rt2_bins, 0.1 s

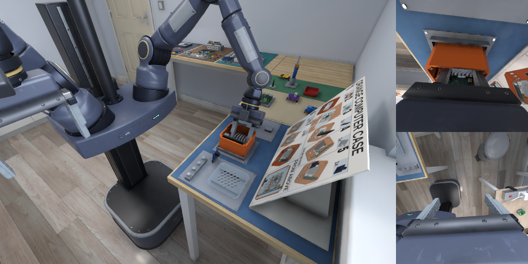R 362 -299 273, 0 0 -100, 0 -100 0, 110. L 508 172 37, 4 -47 -88, 100 7 0, 51. Base. Camera 716 -311 484, -50 60 -62, 78 62 -4

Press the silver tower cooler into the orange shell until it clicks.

0 128 128 128 128 128 128 0 128 128 135 128 128 128 112 128 128 128
